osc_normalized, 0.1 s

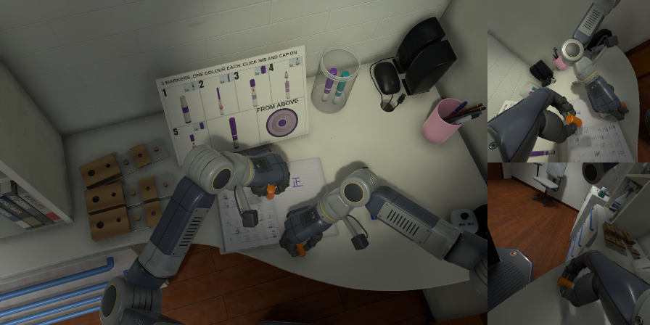R 377 43 39, -22 -5 -98, -26 96 1, 13, tips 15 32 124, 24 60 125, 6 61 125, -10 42 56, -22 42 51. L 463 130 196, -1 -5 -100, -50 86 -4, 11, tips 14 -34 124, 24 -59 126, 6 -59 125, -10 -43 56, -22 -41 51. Base. Camera 127 176 1132, 39 1 -92, 6 -100 1

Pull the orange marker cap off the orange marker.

[0.007, 0.014, 0.016, -0.007, 0.053, -0.092, 0.99, 0.000, 0.000, 0.000, 0.000, 0.000, 0.000, 0.000, 0.000, 0.000, 0.000, 0.000, 0.000, 0.000, 0.000, 0.000, 0.000, 0.000, 0.000, 0.000, 0.000, 0.000, 1.00, 0.000, 0.000, 0.000, 0.000, 0.000, 0.000, 0.000, 0.000, 0.000, 0.000, 0.000, 0.000, 0.000, 0.000, 0.000, 0.000, 0.000, 0.000]
